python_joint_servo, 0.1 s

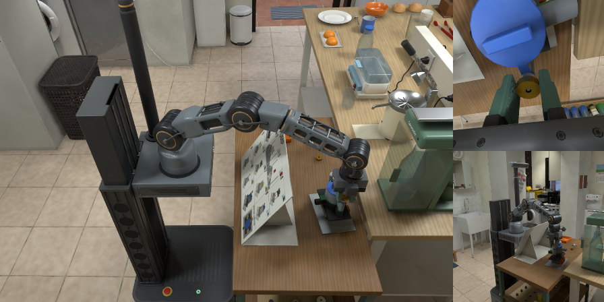R joints 21 55 53 0 72 -109, 629 -217 1044, 1 0 -100, 100 -3 1, 27. Torso joints 585. Base. Camera 301 -969 1964, -4 72 -69, 100 2 -4
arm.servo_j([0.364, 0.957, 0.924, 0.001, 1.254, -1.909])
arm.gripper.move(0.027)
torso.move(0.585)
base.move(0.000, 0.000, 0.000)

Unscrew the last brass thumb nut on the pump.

arm.servo_j([0.364, 0.952, 0.935, 0.001, 1.243, -2.441])
arm.gripper.move(0.017)
